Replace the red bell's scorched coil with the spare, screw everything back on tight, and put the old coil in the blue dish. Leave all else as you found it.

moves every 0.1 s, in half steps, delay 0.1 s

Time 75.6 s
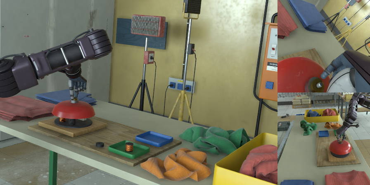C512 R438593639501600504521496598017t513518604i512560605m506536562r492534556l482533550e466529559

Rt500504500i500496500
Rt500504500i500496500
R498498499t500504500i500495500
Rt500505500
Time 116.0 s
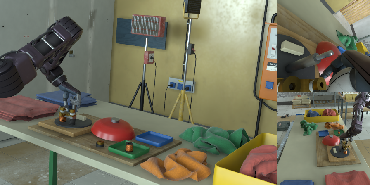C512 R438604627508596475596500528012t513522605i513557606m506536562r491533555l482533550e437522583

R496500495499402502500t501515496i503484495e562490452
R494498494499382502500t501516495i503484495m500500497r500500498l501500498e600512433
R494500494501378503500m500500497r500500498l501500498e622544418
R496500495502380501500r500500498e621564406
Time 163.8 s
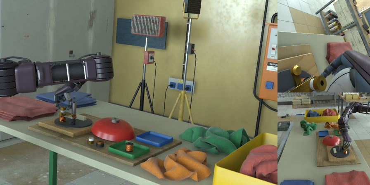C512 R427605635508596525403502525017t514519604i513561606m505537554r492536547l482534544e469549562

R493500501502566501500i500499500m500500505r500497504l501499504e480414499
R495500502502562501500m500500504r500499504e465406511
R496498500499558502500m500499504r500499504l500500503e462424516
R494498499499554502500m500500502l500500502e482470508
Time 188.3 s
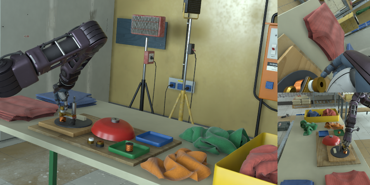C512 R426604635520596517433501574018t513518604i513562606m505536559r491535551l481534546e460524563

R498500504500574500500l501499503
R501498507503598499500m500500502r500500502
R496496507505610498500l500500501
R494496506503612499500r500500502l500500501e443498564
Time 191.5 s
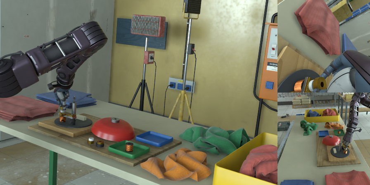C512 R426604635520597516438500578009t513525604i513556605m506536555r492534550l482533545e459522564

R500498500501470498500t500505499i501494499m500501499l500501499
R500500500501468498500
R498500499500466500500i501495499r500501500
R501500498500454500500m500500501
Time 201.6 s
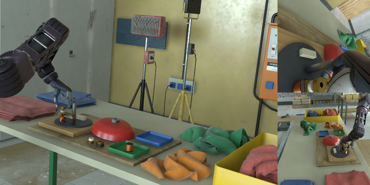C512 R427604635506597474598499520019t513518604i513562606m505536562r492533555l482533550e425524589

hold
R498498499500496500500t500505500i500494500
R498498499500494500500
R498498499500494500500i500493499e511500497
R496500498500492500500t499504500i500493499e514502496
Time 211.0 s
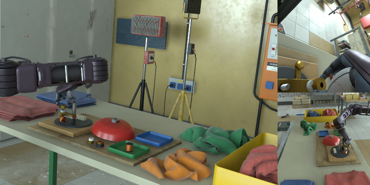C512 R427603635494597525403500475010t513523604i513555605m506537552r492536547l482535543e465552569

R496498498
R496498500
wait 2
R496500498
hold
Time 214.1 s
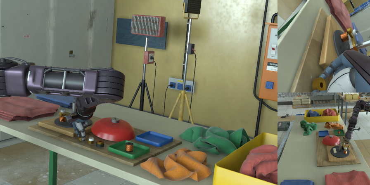C512 R452624597521597514444500583011t513523604i514554605m506537552r492536547l482535543e480555516

hold
hold
Rt501508498i501492498
Rt499500500i500499500
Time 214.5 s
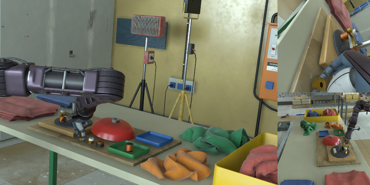C512 R452624597521597515444500583011t514523604i514554605m506537552r492536547l482535543e480555516

Rt500498500i500502500
Rt500496500i500504500
Rt500494500i500508500m500499502r500500501l500500501
Rt500494500m500499506r500497503l500499504
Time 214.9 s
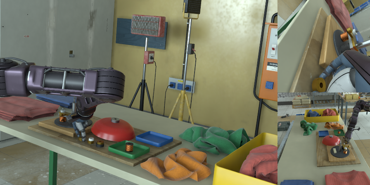C512 R452624597521597515444500583017t513518604i514559606m506537553r492536547l482535543e480555516

Rt499497500m500498506r500498505
Ri499501499m500499506r500499503
R497498501t500501500m500501505r500500502l501498503
Rr500500502l501499503
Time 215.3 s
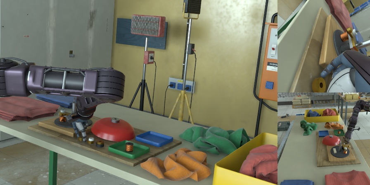C512 R452624597521597514444500583021t513515604i513563605m506536560r492534551l482533547e480555516

R497492501l501500503
R498482499r500500502l500500501
R491466504501506498500r500500502l500500501
R477450513504518497500
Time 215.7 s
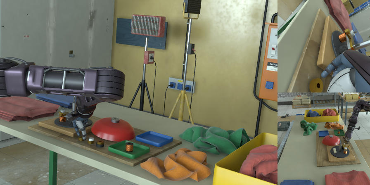C512 R452621597521597514445500583021t513516604i513563605m506537562r492534553l482533549e480554516

R459440530502530496500r500500502
R443438551502536496500
R433440569505542496500e492476616
R432448579506546494500e475472643
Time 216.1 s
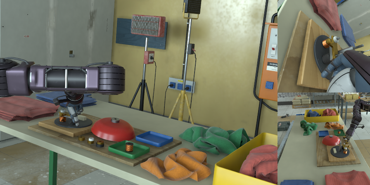C512 R442608607527596510467499595021t513516604i513563605m506537562r492533556l482533550e480550530

R435454587504548493500e460468654
R440462595504548493500e437448655
R448474592503548495500e417434642
R459488585502544492500e409438619
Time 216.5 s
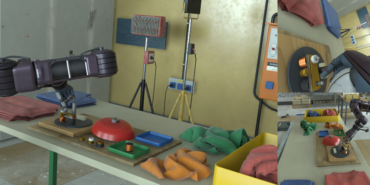C512 R431600623533594504496498600021t513516604i513563605m506537562r492534556l482533550e472544555

R470500568502540492500e416456593
R482514542501534494500e433476566
R491516520502524496500e453486541
R496510507501512498500
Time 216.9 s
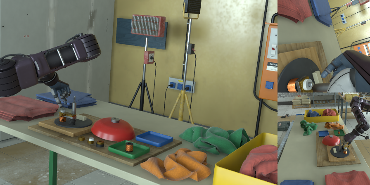C512 R426602635537593494525496597021t513516604i513563605m506537562r492534556l482533550e454534577

hold
hold
hold
hold
R498512499t500504500i500496500e494496503
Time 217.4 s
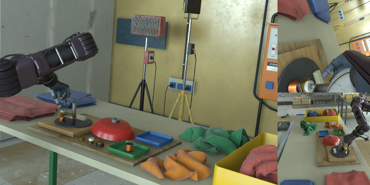C512 R426602636537593493527496596021t513516604i513563605m506537562r492534556l482533550e453534577

R498524499e489494508
R498526499e491500509
R498522499t500503500i500496500e493506508
R498512499t500503500e498506504
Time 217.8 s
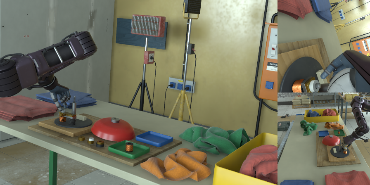C512 R426607635537593493526496596016t513520604i513559605m506537562r492534556l482533550e451534579

Ri500497500
Rt500503500i500497500
Rt500503500i500497500
R498500499t499503500i500497500
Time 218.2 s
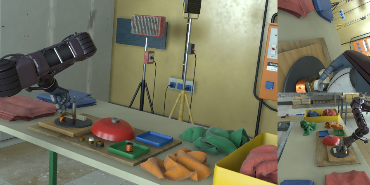C512 R426607635537593493526496596010t513523604i513555605m506537562r492534556l482533550e451534579

Rt499503500i500496500
Rt499504500
Rt501500500i500501500
Rt501505498i501495498r500500499
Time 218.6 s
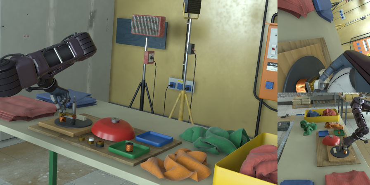C512 R426608635537593493526496596008t512524605i513553605m506537562r492534556l482533550e451534579

Rt502511497i502489497m500500497r500500497l500500498
Rt501514495i502486495l501500498
Rt501514496
Rm500500497r500500498l501501498
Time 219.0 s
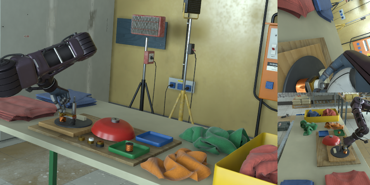C512 R426608635537593493526496596006t513526604i513552605m506537559r492533553l482533548e451534579

Rr500500498
Rt502514496i502488496m500500497r500500498l500500498
Rm500500497r500500498l500500498
hold
R498498499m500500498r500500498l500500498
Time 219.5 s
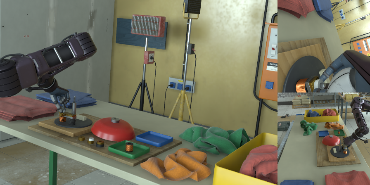C512 R426608635537593493526496596006t513526604i513552605m506537555r492533550l482533545e451534579

R498486499m500500498r500501498l500501498
R497474501
R497466501
R497466496t501511497i502489497r500501499l500501499e491464491
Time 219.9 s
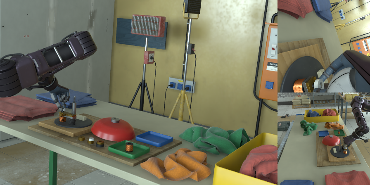C512 R426604635537593493527496596006t513526604i513552605m506537553r492534548l482534543e451531578

R503474481500502500500t500507498i501494498e490454485
R509488462500506500500t500505499i501495499e492454482
R523502437500508500500m500500501r499501500l500500501e509464471
R535514419500508500500e528480461
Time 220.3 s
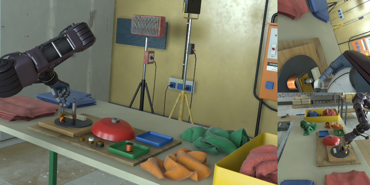C512 R428600630537593493529496596007t513526604i513553605m506537553r492535547l482535543e451523573

R547524409498508499500t501506498i501493498e544498453
R554530409498510499500t501508498i501492497e553512449
R562536411498510499500t501506498i501493498e555522444
R562542418500510500500t500505499i500495499e556530442
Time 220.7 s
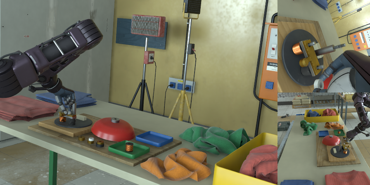C512 R437605614537593491534496594007t513525604i513552605m506537554r491536548l482535544e458523566

R561548433500510500500e548536449
R552550451498508499500e539538462
R536546472498508499500t500506499i501493498r500500501e524536481
R518536487e510528499
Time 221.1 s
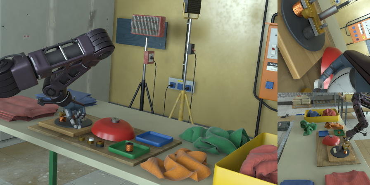C512 R449614599536593488540496592007t513525604i513553605m506537554r491536548l482535544e468530555

R506520497500504500500e503516504
Re502506501
hold
hold
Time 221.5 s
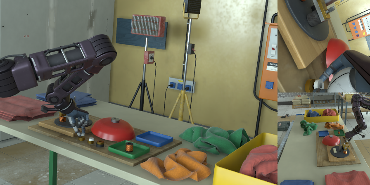C512 R452619598535593487543496590007t513525605i513552605m506537554r491536549l482535544e470534555

R498500499
R498504499
R498508499
R498508499501500498500
R498506499t501507498
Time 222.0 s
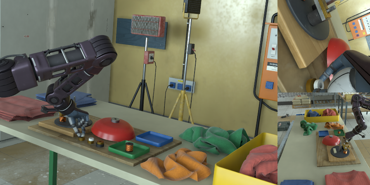C512 R452620598535593487543497590007t513525605i513552605m506537554r491536549l482535544e470535555

R497504501
hold
hold
hold
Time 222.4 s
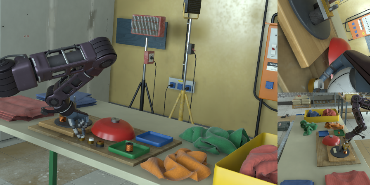C512 R452621598536593487543496590007t513525604i513552605m506537554r491536549l482535544e470536556

Rt500503499i500497499
R498498499t500500501i500499500
Rt500498500i500502500
Rt500496500i500504500
Rt500495500i500506500m500500502r500500501l500500501
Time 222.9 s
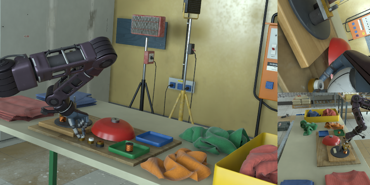C512 R452621597536593487543496590009t512524605i513553605m506537554r491536549l482535544e470536555

Rt500496500r500500503l500499503
Rm499499506r500498505
Rm499499506r500499504l501498504
Rr500499503
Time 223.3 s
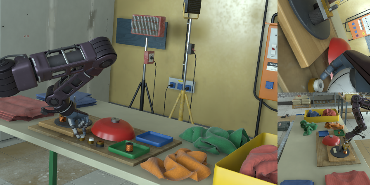C512 R452621597536593487543496590016t512520605i513559605m506537557r491535551l481534546e470536555

R499498502m500500502l501499502
R499492502m500501502r500500501l500500502
R498482499r500500501
R494472503500490500500
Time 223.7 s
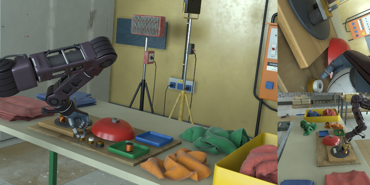C512 R452621598536593487543496590016t512519605i513560605m505536561r491534554l482533549e470535555

R488468514501472503500
R478462529502452505500e516486449
R467456544501440507500e523502440
R460450558501432507500e522512446
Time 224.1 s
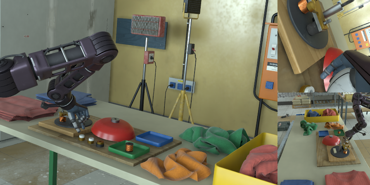C512 R450614601535593494526496597016t512519605i513560605m505537562r491534555l482533550e471531549

R457446568501426507500e517516459
R454448573500422509500e512514477
R454450573497422510500e498496504
R458454570497426510500e487484525
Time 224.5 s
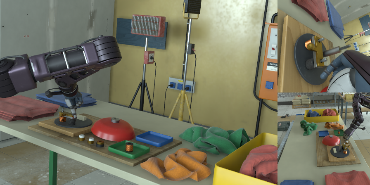C512 R440603616527595512468497595016t512519605i513560605m505537562r491534555l482533550e474533542

R461460563498430508500e487492532
R470470552498438508500e496524532
R477484538497444505500e505550528
R483494523497456505500e506550523
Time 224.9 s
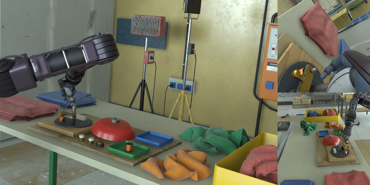C512 R434596628516597519432497574016t512519605i513560605m505537562r491534555l482533550e473533547

R490500510499474502500
R494500503
hold
R496498498
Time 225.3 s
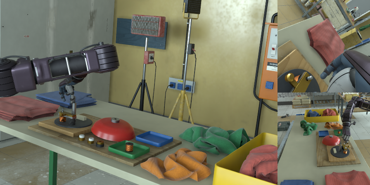C512 R432596631510597520419496558016t512519605i513560605m505537562r491534555l482533550e473539551

Rt500499500i500501500
Rt500490502i500512500m500502507r500500503
Rt500472499i500529496m499516526r499504520l501498508
Rt499460491i501543488m498549534r497531540l498512531
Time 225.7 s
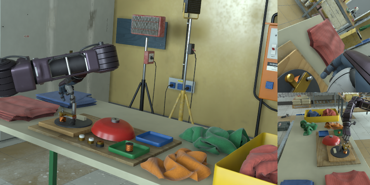C512 R432595631510597521419496558025t512514606i513566606m505538566r491534557l482533550e473539551

Rt499461485i505538485m499569521r495565534l494546536
Rt499474485i503524487m500555504r499568515l490569515
Rt501487491i504510493m500529494r501545496l493560493
Rt501494494m500512494r502521491l498530484
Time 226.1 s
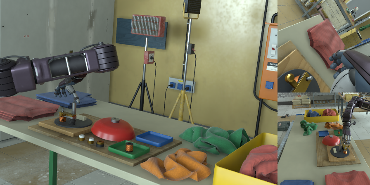C512 R432595631510597520419496558081t511474595i516607592m503599596r488588598l476572590e473539551

Rm500506497r501510494l501509491
R498508499t501504504i500489508m500492507r500492507l503489509
R498532499t500512509i500487509m500489509
R498554499i500488509m500488509r500488509l501489509
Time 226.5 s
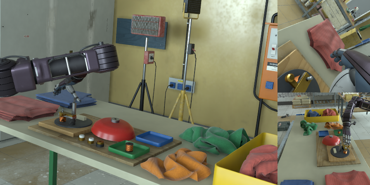C512 R432597631510597521419496558081t513471592i518605594m503606595r490604593l476595580e473541551

R496566498t500509506i500489508m500488508r500487506l501488507
R496562498t500505503i500489506m500488505r500487504e501526507
R497548501502500501500t500505502i500486505m500487503r500488503e499522511
R497532501t500505503i500487503m500488501r500492501
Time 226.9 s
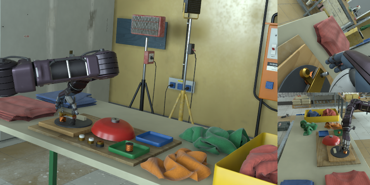C512 R432608630510597520419496558081t513482599i518593602m503592604r490590601l477583589e474545553

R498514499500500500500t500508504m500493501r500494500
R498506499t500509504i500498501m500494501r500495500
Rt500508502i500498500m500499500r500495500l500498501
R498500499t501508502i500493501m500497500r500496500l500497501
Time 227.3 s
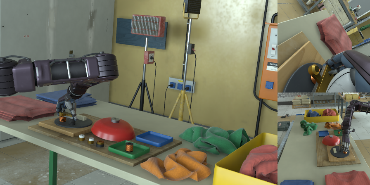C512 R432612631510597521419496558081t512487602i518584605m503583605r490581602l477580590e474548553

Rt501514503i500488501m500494500
Rt501516504i499487502m500492501
hold
Rt500520504i500484501m500489500r500495500l500497501
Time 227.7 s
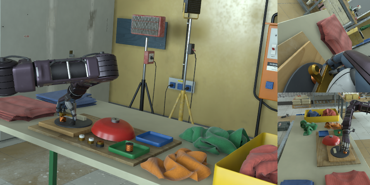C512 R432612631510597521419496558081t513489603i518583605m503583605r490577602l477577591e474548553

hold
Rl500497501
hold
hold
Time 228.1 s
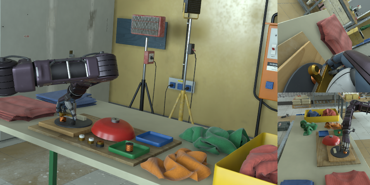C512 R432612631510597521419496558081t512489603i518582605m503582605r490572602l477574592e473547554

R498488499
R497476501
R497464501
R498460499
R496458498
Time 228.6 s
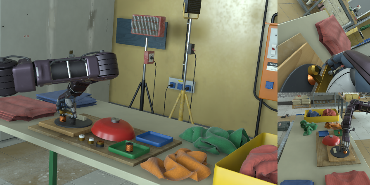C512 R432609631510597521419496558081t512489603i518582605m504582605r490572602l477574592e474546553

R494462499500502500500
R484474496500514500500e491460500
R468488492500526500500e481444510
R448502490498534499500e477452522
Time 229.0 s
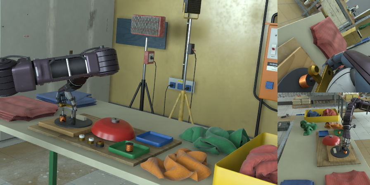C512 R431602630511597520421496561081t513489603i518582605m504582605r490572602l477574592e473541552

R436512493498536499500t501519504i499485501e479486534
R426524499500542500500
R419538511502548501500
R424546523502552501500
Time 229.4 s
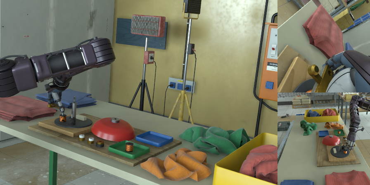C512 R417606629517597515443497582081t513488603i518581605m503582605r490572602l477574592e467540563

R441552530502552501500
R463548523502546501500
R479540514502540501500t499520504m500491500e466534543
R493524505503528499500e470514530
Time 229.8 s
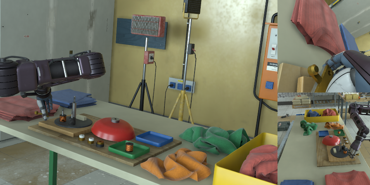C512 R407615634520597510471496596081t514488603i518581605m503581605r490572602l477574592e460551574

R497510501501514498500e486500513
hold
Rt498520504
hold
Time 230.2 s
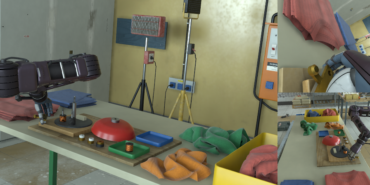C512 R406619635522597508484496599081t513488603i518581605m503582605r490572602l477574592e457552578

hold
hold
R496500498
hold
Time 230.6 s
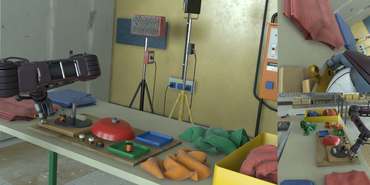C512 R406619634522597508484496599081t512488603i518581605m503582605r490572602l477574592e457552578

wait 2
R498500499
R498504499
R497508501
R497510501
